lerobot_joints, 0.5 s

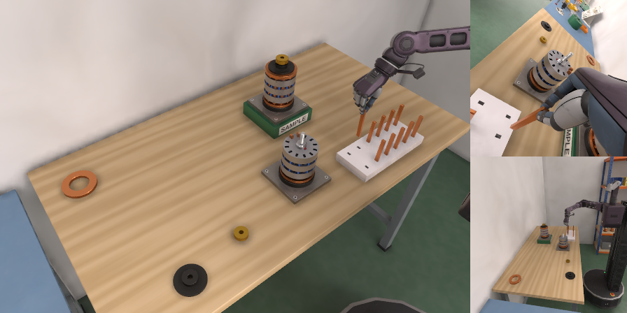R joints 93 51 -104 96 119 -52 -50, 489 -130 187, -1 0 -100, 13 99 0, 0, tips 13 32 104, 14 45 106, 6 38 52, -8 35 48, -18 34 44. Torso joints 718. Base. Camera 19 681 891, 56 -42 -72, -60 -80 0
{"j1.pos": 93.3, "j2.pos": 51.2, "j3.pos": -103.5, "j4.pos": 96.0, "j5.pos": 119.1, "j6.pos": -51.8, "j7.pos": -50.1, "grip.pos": 0, "thumb_x.pos": 12.5, "thumb_y.pos": 32.0, "thumb_z.pos": 104.1, "index_x.pos": 13.8, "index_y.pos": 45.1, "index_z.pos": 105.8, "middle_x.pos": 5.5, "middle_y.pos": 37.8, "middle_z.pos": 52.5, "ring_x.pos": -8.3, "ring_y.pos": 34.6, "ring_z.pos": 47.6, "little_x.pos": -18.1, "little_y.pos": 33.7, "little_z.pos": 43.7, "t1.pos": 718.5, "forward.pos": 0.0, "left.pos": 0.0, "turn_left.pos": 0.0}

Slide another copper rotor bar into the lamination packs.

{"j1.pos": 109.3, "j2.pos": 37.8, "j3.pos": -114.3, "j4.pos": 103.7, "j5.pos": 92.3, "j6.pos": -37.1, "j7.pos": 15.6, "grip.pos": 0, "thumb_x.pos": 14.7, "thumb_y.pos": 45.9, "thumb_z.pos": 98.8, "index_x.pos": 16.5, "index_y.pos": 30.7, "index_z.pos": 99.0, "middle_x.pos": 5.5, "middle_y.pos": 37.8, "middle_z.pos": 52.3, "ring_x.pos": -8.4, "ring_y.pos": 34.7, "ring_z.pos": 47.3, "little_x.pos": -17.7, "little_y.pos": 33.7, "little_z.pos": 43.7, "t1.pos": 718.4, "forward.pos": -0.1, "left.pos": 0.1, "turn_left.pos": 0.0}
